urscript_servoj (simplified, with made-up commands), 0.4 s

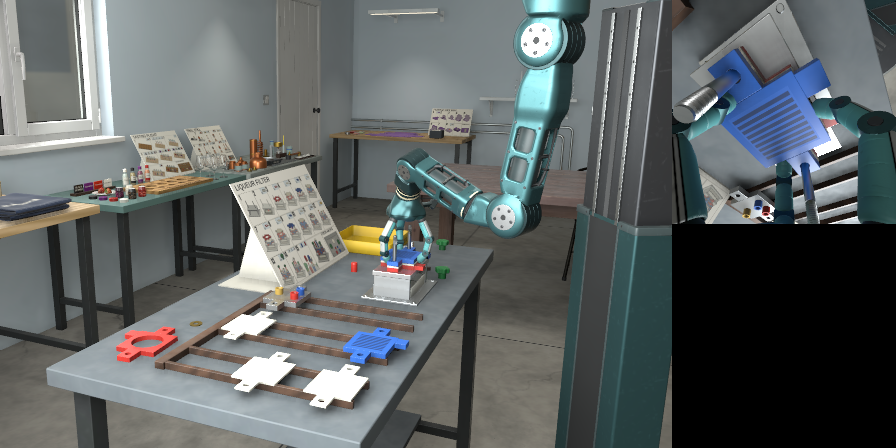R joints 49 2 112 -25 -83 -142, 277 -296 895, 0 0 -100, 1 100 0, 83, tips 0 -57 152, 34 20 152, -45 26 152. Torso joints 756. Base. Camera 615 1201 1316, -11 -97 -22, -99 11 1
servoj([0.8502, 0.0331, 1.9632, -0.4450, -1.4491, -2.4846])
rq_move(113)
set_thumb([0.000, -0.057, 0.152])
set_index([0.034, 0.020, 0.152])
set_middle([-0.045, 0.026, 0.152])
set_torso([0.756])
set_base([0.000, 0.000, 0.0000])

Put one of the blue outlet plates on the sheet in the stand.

servoj([0.8500, 0.0302, 1.9637, -0.4458, -1.4451, -2.4826])
rq_move(101)
set_thumb([0.000, -0.061, 0.152])
set_index([0.037, 0.022, 0.152])
set_middle([-0.049, 0.028, 0.152])
set_base([0.000, 0.000, 0.0003])
